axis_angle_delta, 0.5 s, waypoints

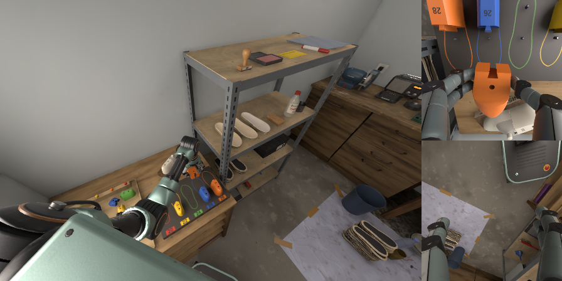R 182 -280 937, 1 -10 -99, 15 98 -10, 126, tips 0 -75 146, 12 74 147, -12 74 147. L 520 276 956, 1 1 -100, -76 64 0, 49, tips 0 33 145, 12 -30 146, -12 -35 147. Base. Camera 128 29 1680, 65 24 -72, 35 -94 0

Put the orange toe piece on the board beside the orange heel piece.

right position: 0.0 -0.1 0.0; rotation: 0.70 -0.72 0.00 0.1; index: 0.0 0.0 0.0; middle: 0.0 0.0 0.0
left position: 3.4 -9.5 -1.6; rotation: 0.27 -0.17 0.95 2.4; gripper: 3.4; thumb: 0.0 -2.8 -0.8; index: 0.0 2.2 -0.6; middle: 0.0 2.3 -0.5
base: 0.0 0.0 0.0
